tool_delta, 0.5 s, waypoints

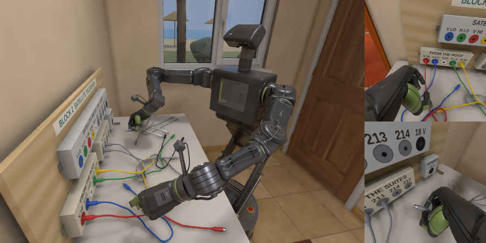R -248 482 824, -31 86 -41, -61 15 78, 1, tips 17 35 106, 19 57 107, 7 45 62, -10 43 55, -22 42 50. L -94 459 392, -34 77 55, 85 0 53, 10, tips 17 -29 106, 17 -65 107, 6 -43 74, -10 -40 66, -21 -39 60. Base. Camera 574, 1 45 89, 100 -3 0

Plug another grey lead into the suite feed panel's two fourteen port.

R544504546480508543499t502509495i502492495m500500500r500500500l501500501 L501500499500501500501t499500500i500500500m500500500r500500500l501500499 B500500500
